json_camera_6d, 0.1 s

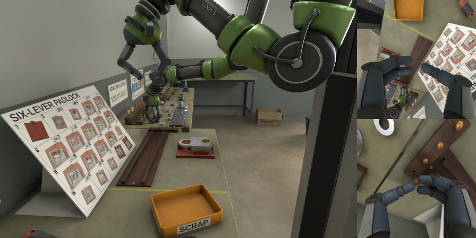R -132 18 1030, -5 97 22, 66 20 -72, 3, tips 0 -11 129, 12 11 131, -12 7 130. L -83 -101 547, 3 95 30, -97 10 -23, 15, tips 0 17 129, 12 -15 131, -12 -15 131. Base. Camera 372, -2 -95 -30
{"right": {"position": [-0.132, 0.018, 1.030], "rotation": [0.748, -0.107, 0.655, 0.662, 0.195, -0.724], "gripper": 0.003, "thumb": [0.000, -0.011, 0.129], "index": [0.012, 0.011, 0.131], "middle": [-0.012, 0.007, 0.130]}, "left": {"position": [-0.083, -0.101, 0.547], "rotation": [0.254, 0.288, -0.923, -0.967, 0.103, -0.234], "gripper": 0.015, "thumb": [0.000, 0.017, 0.129], "index": [0.012, -0.015, 0.131], "middle": [-0.012, -0.015, 0.131]}, "base": [0.000, 0.000, 0.000]}

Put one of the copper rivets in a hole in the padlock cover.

{"right": {"position": [-0.095, 0.020, 0.983], "rotation": [0.645, -0.135, 0.752, 0.764, 0.160, -0.626], "gripper": 0.001, "thumb": [0.000, -0.010, 0.128], "index": [0.012, 0.008, 0.130], "middle": [-0.012, 0.007, 0.130]}, "left": {"position": [-0.082, -0.101, 0.547], "rotation": [0.254, 0.289, -0.923, -0.967, 0.103, -0.234], "gripper": 0.015, "thumb": [0.000, 0.016, 0.129], "index": [0.012, -0.015, 0.131], "middle": [-0.012, -0.016, 0.131]}, "base": [0.000, 0.000, 0.000]}
